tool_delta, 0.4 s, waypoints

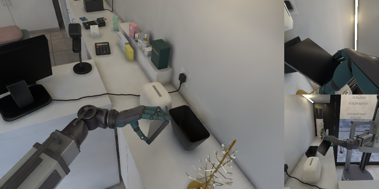R 66 542 406, 80 49 -35, 60 -73 33, 93, tips 15 -6 123, 21 107 116, 4 108 120, -12 109 117, -28 102 98. Camera 727, 2 69 73, 100 -3 0

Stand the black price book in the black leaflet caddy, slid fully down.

R496553502463500464491t498536497i499475504m501488502r500489503l500500500
